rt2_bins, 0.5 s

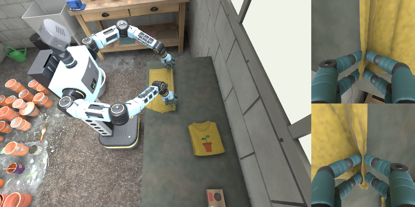R 624 -69 859, 41 0 -91, 91 -1 41, 0, tips 19 -10 128, 19 7 128, -19 9 129, -19 -8 129. L 625 282 860, 41 0 -91, -91 0 -41, 0, tips 18 11 129, 19 -6 128, -19 -8 129, -19 8 129. Base. Camera 602 -621 1805, -10 50 -86, 99 1 -11

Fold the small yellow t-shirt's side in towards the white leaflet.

0 129 128 127 128 128 128 255 128 128 128 128 128 128 128 128 128 128 128 128 129 128 127 128 128 128 255 128 128 128 128 128 128 128 128 128 128 128 128 208 137 128
